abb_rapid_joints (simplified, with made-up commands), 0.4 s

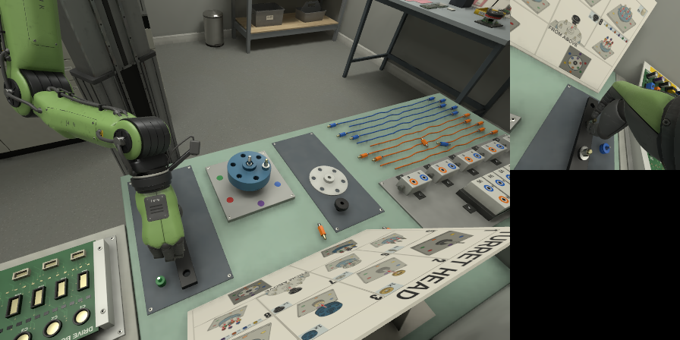R joints 2 27 97 -73 49, 481 -385 891, 0 0 -100, 72 -70 0, 4, tips 15 33 124, 15 61 125, 7 44 75, -10 40 66. Torso joints 830. Base. Camera 701 -514 1365, -30 60 -74, 87 49 5
MoveAbsJ [2.3,27.2,96.6,-73.2,49.4], v10, fine, tool0;
g_MoveTo 4.1;
Set_thumb [14.9,33.3,124.3];
Set_index [15.5,60.8,125.4];
Set_middle [6.7,43.8,74.7];
Set_ring [-9.8,40.2,65.9];
Set_torso [830.0];
Set_base [0.0,0.0,0.0];

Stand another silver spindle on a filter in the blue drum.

g_MoveTo 0.0;
Set_thumb [14.9,37.3,124.3];
Set_index [16.6,54.3,125.5];
Set_ring [-9.8,40.2,66.0];
